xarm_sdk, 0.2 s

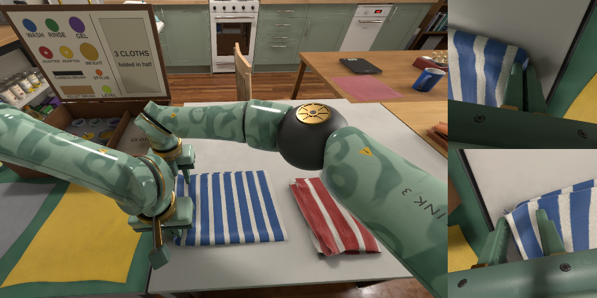R 524 128 774, 0 -4 -100, 6 -100 4, 34. L 375 113 779, 2 -5 -100, -5 100 -5, 3. Base. Head 0 46. Camera 219 0 1216, 70 0 -72, 0 -100 0
right.set_servo_cartesian([523.7, 128.0, 773.6, 177.6, 0.2, 3.5])
right.set_gripper_position(261)
left.set_servo_cartesian([375.3, 112.7, 778.9, -177.3, 0.9, -176.9])
left.set_gripper_position(20)
base.move(0.0, 0.0, 0.0)
head.move(0.0, 45.8)

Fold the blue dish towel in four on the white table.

right.set_servo_cartesian([524.1, 127.5, 770.4, 177.8, 0.3, 3.5])
right.set_gripper_position(260)
left.set_servo_cartesian([375.7, 112.8, 778.5, -177.3, 0.8, -177.0])
left.set_gripper_position(0)
